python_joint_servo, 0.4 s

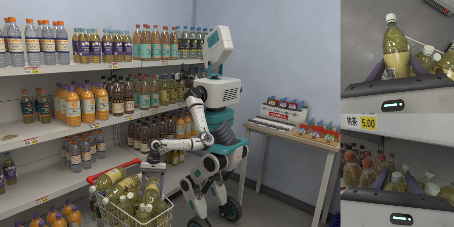R joints 65 17 -47 117 16 -74 44, 592 20 1141, 89 42 -14, 43 -90 1, 60. L joints -44 15 77 97 29 -89 -111, -93 680 660, -21 23 -95, 71 70 1, 79. Torso joints 279. Base. Camera -948 1375 1423, 70 -66 -28, -68 -73 3
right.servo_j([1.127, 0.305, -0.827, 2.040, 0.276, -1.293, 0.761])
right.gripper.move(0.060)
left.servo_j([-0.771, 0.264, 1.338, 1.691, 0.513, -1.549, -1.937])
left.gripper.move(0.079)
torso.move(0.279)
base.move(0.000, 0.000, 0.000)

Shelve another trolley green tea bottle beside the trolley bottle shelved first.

right.servo_j([1.122, 0.310, -0.826, 2.042, 0.277, -1.287, 0.761])
left.servo_j([-0.830, 0.237, 1.295, 1.931, 0.266, -1.616, -1.802])
left.gripper.move(0.069)
